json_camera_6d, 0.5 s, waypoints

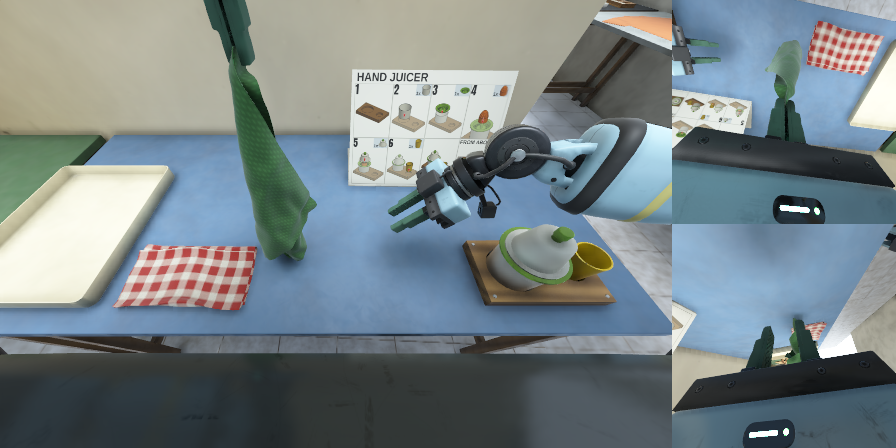R 123 -11 452, -64 45 63, 0 81 -59, 31. L -101 -181 232, 0 59 81, -100 -6 5, 2. Base. Head 0 54. Camera 495, 0 -59 -81
{"right": {"position": [0.123, -0.011, 0.452], "rotation": [0.772, 0.375, 0.512, -0.003, 0.809, -0.588], "gripper": 0.031}, "left": {"position": [-0.101, -0.181, 0.232], "rotation": [-0.075, 0.807, -0.586, -0.997, -0.060, 0.046], "gripper": 0.002}, "base": [0.000, 0.000, 0.000], "head": [0.001, 0.942]}

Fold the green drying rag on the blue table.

{"right": {"position": [0.043, -0.043, 0.439], "rotation": [0.677, 0.355, 0.645, 0.147, 0.793, -0.591], "gripper": 0.035}, "left": {"position": [-0.101, -0.181, 0.232], "rotation": [-0.077, 0.807, -0.586, -0.997, -0.061, 0.047], "gripper": 0.000}, "base": [0.000, 0.000, 0.000], "head": [-0.001, 0.941]}
